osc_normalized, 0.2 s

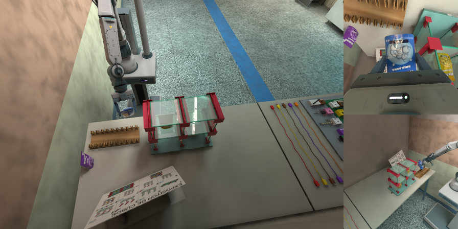R 560 87 1097, 59 14 -79, -33 94 -8, 77. Base. Camera 1039 323 1825, -53 1 -85, 4 100 -1

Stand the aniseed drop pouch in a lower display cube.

[-0.141, 0.167, -0.026, -0.027, -0.032, -0.014, -0.35, 0.000, 0.000, 0.000]
